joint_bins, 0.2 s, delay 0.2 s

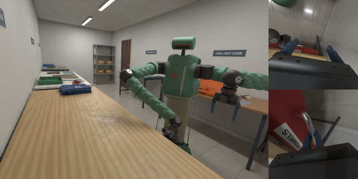R joints 86 12 -124 104 29 -73 49, 738 92 696, 70 -2 -72, -67 35 -66, 14. L joints 83 67 -79 122 89 -94 26, 644 347 986, 0 -1 -100, 47 88 0, 100. Torso joints 633. Base. Camera 1466 207 1264, -86 -45 -24, -48 88 6

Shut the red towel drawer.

128 127 128 129 128 126 128 69 128 128 128 128 128 128 128 231 128 128 128 128
